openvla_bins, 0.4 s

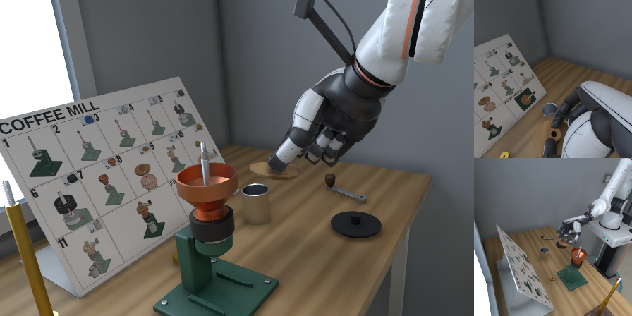R 57 13 606, -58 77 28, 22 -18 96, 10, tips 25 44 154, 25 85 157, 9 64 89, -14 60 80, -31 59 72. Base. Camera 1168, -8 -93 -35

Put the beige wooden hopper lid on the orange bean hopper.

110 99 99 133 72 118 0 128 128 128 128 128 128 128 128 128 128 128 128 128 128 128 128 128 128
